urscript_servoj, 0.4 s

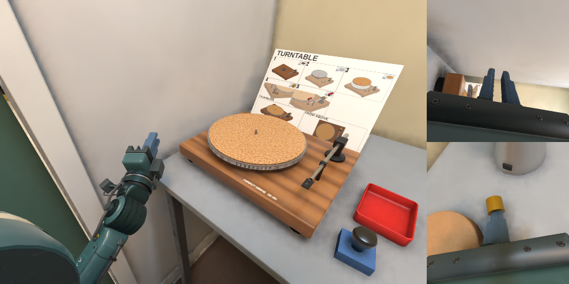R joints 81 44 -87 55 40 -80 -89, 624 -540 22, 22 -68 -70, -95 -30 -1, 0. L joints -16 18 9 133 -44 -31 -31, 453 379 115, 91 37 21, -21 -3 98, 14. Torso joints 245. Base. Head 26 34. Camera 109 38 412, 75 36 -55, 43 -90 0
servoj([1.4087, 0.7761, -1.5213, 0.9593, 0.7031, -1.3982, -1.5618]) # right
rq_move(255) # right
servoj([-0.2712, 0.3078, 0.1508, 2.3136, -0.7731, -0.5401, -0.5372]) # left
rq_move(223) # left
set_torso([0.245])
set_base([0.000, 0.000, 0.0000])
set_head([0.4483, 0.5870])

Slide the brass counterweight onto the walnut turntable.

servoj([1.4851, 0.7961, -1.5640, 1.0058, 0.7385, -1.4457, -1.5719]) # right
rq_move(138) # right
servoj([-0.2670, 0.3184, 0.1490, 2.3199, -0.7607, -0.5536, -0.5435]) # left
set_torso([0.242])
set_base([0.000, 0.000, -0.0001])
